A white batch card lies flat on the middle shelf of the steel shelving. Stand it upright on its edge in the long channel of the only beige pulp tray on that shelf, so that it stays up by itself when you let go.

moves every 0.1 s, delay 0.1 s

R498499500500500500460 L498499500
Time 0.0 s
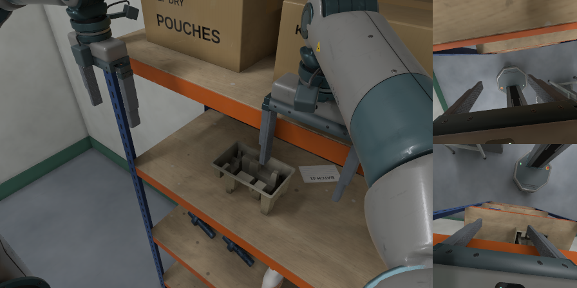C540 R538594344500600500422500563128e532544261 L443594394500600500578500437128e369541434

R493500499501500501460
R485502497503501503460
R471507495506502506460
R456512493509503511460e510523476
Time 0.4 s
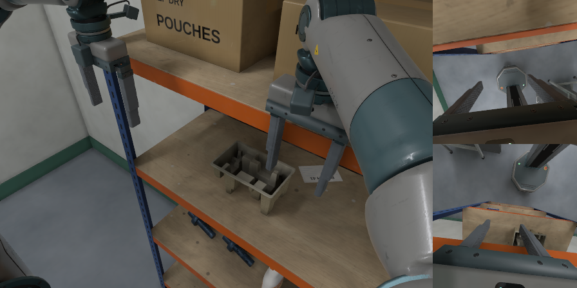C540 R533595343497600503423495564055e532546258 L443594395500600500578500437128e369541434

R444518495512504515485e514533473
R439522498514505519500e515538471
R439524505514507523500e514538475
R443525512513509526500e513537478
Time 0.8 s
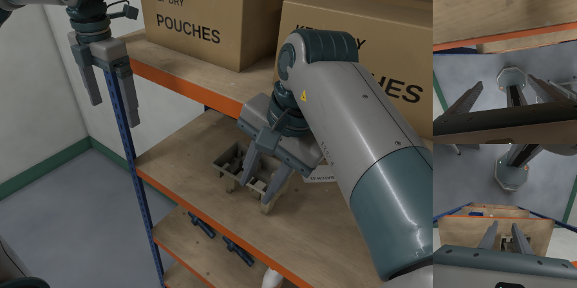C540 R514602343478596519430470565040e537558247 L443593394500600500578500437128e369541434

R450525518512511527500e512537483
R459525522511513528500e511537487
R469523525509514528500
R477521527508515528500
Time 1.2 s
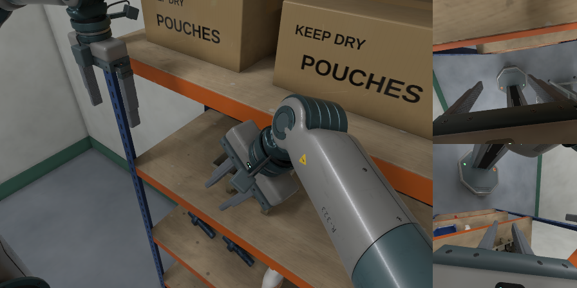C540 R498612351450578538458440568040e541570242 L443594395500600500578500437128e369541434

R484520528507516528500
R490519529506516528500
R495517529505517527500
R499515529504518527500
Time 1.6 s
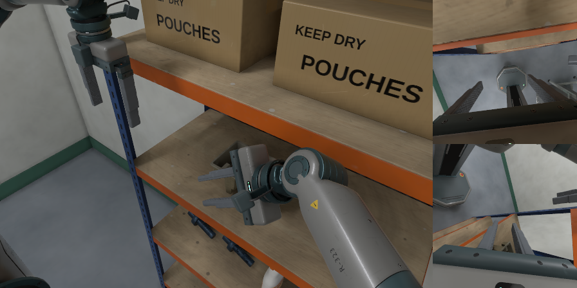C540 R495618360438559552490428569040e544582240 L443594394500600500578500437128e369541434

R504513529504519526500e504524498
R509512529503519526500
R513510529502520525500
R517509529501520525500
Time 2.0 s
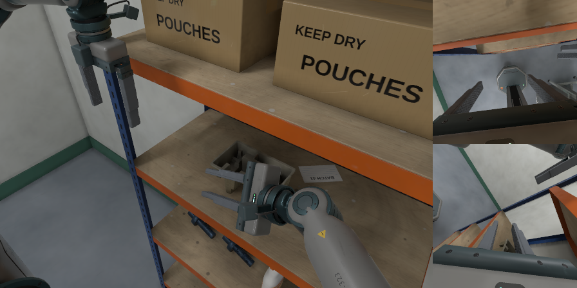C540 R497623370436536568528429564040e545590240 L443594394500600500578500437128e369541434

R522508529501520525500
R526507529500520525500
R529507529499520524500
R532507530499520524500
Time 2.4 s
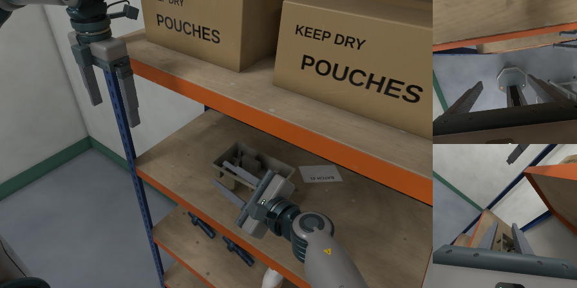C540 R506626380446518582563443553040e547599241 L443594395500600500578500437128e369541434

R534508530498520525500
R536509530498519526500
R538508529498518526500e503535513
R539508529499518526500e502538514
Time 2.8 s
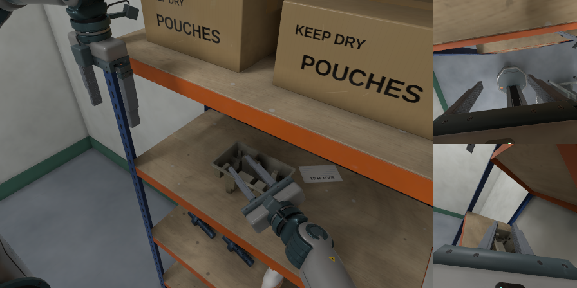C540 R521629393465505594589472535040e548610245 L443593395500600500578500437128e369541434

R539508528499517527500e500543515
R540509526499516527500
R541508524499515528500
R542508522500515528500
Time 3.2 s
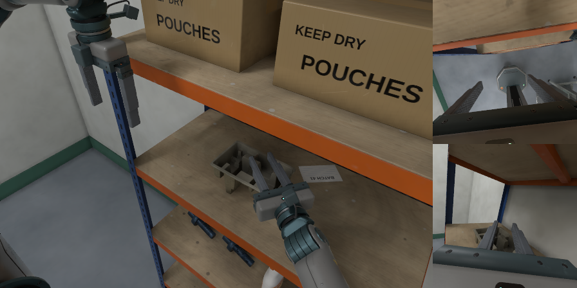C540 R536633402483498599598504517040e548625250 L443594395500600500578500437128e369540434

R542508520500515529500
R542510518500514529500
R542511516500514529500
R542512515499514529500
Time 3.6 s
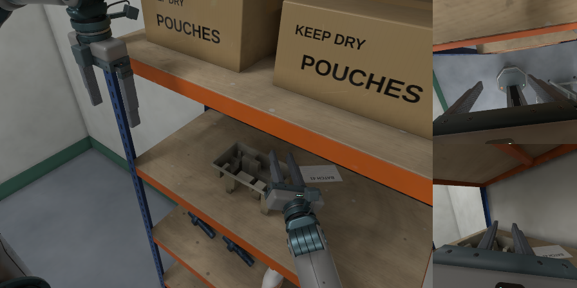C540 R549637408499496600594535503040e544643255 L443594395500600500578500437128e369540434

R541514513498514529500
R540515512498513529500e481546527
R537516511497513528500e481542530
R534517511496513528500
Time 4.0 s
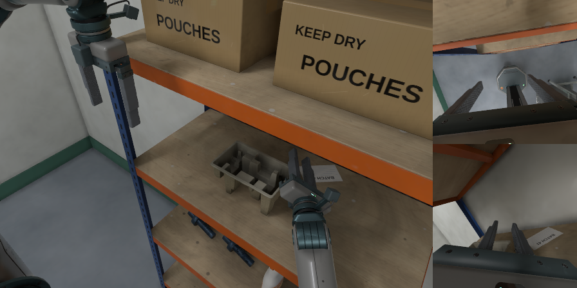C540 R564643412515501599575565488040e538659263 L443594395500600500578500437128e369540434

R532518512495513528500
R530518513494514529500
R526518513494513529500
R524518513493513528500
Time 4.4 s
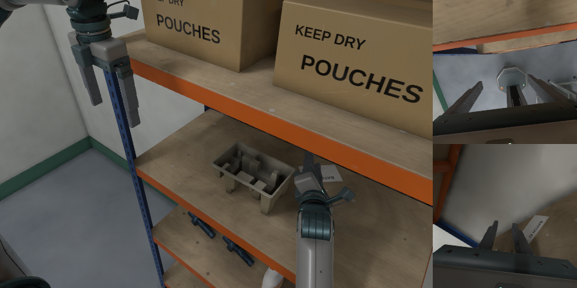C540 R575650416527516595545585473040e533667275 L443594395500600500578500437128e369540434

R522519514493513528500
R519521515492513528500
R516522515492512527500
R514522515492512526500e497493543
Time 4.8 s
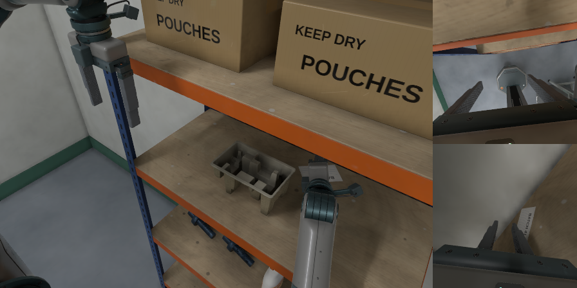C540 R583658422532534588508592461040e532667289 L443594395500600500578500437128e369540434

R511518513493510522500e497492539
R507513511494507516500
R503507506496504510500
hold
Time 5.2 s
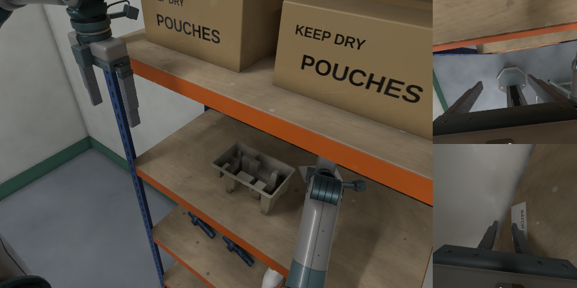C540 R586664426531548582483588455040e531665300 L443594395500600500578500437128e369540434

R499500500
hold
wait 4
R498497499
hold
